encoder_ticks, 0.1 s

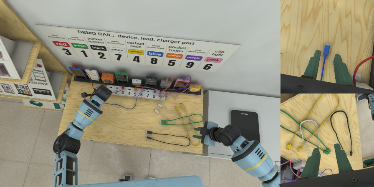R joints 110 67 -97 111 103 -63 -40, 461 -270 129, 8 42 -90, -98 18 0, 30. L joints 79 26 -52 69 30 -109 111, 601 331 50, 2 43 -90, 100 -6 0, 28. Torso joints 449. Base. Camera 339 20 1123, 30 3 -95, 11 -99 0
3300,2814,950,3312,3219,1334,1590,30,2942,2342,1461,2833,2394,811,3314,28,449,0,0,2048

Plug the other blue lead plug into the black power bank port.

3299,2814,950,3312,3219,1333,1590,30,2938,2344,1461,2831,2393,817,3312,28,449,0,0,2048
